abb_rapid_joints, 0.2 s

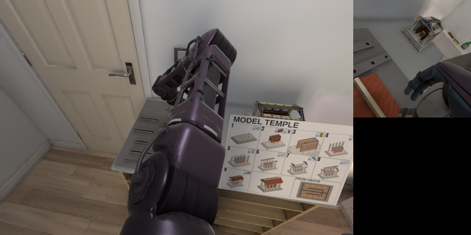R joints 41 114 -90 91 90 -77 151, 61 -612 132, 0 0 -100, -99 -15 0, 19, tips 12 23 105, 20 55 105, 5 55 106, -8 34 55, -18 33 50. Torso joints 751. Base. Head -85 44. Camera 56 -86 627, 6 -72 -69, -100 -9 0
MoveAbsJ [41.4,113.5,-90.4,90.8,89.9,-76.7,151.0], vmax, fine, tool0;
g_MoveTo 19.4;
Set_thumb [12.1,23.4,104.8];
Set_index [20.2,55.4,105.2];
Set_middle [4.9,55.3,105.7];
Set_ring [-8.3,33.9,55.4];
Set_little [-18.1,32.9,49.7];
Set_torso [751.4];
Set_base [0.0,0.0,0.0];
Set_head [-84.9,43.6];

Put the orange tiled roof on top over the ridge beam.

MoveAbsJ [34.0,107.9,-89.4,85.7,97.6,-73.0,156.7], vmax, fine, tool0;
g_MoveTo 19.6;
Set_thumb [12.2,23.6,104.0];
Set_index [20.2,56.0,106.0];
Set_middle [4.9,55.5,105.8];
Set_ring [-8.4,33.9,55.5];
Set_little [-17.9,32.9,49.7];
Set_head [-84.8,43.6];
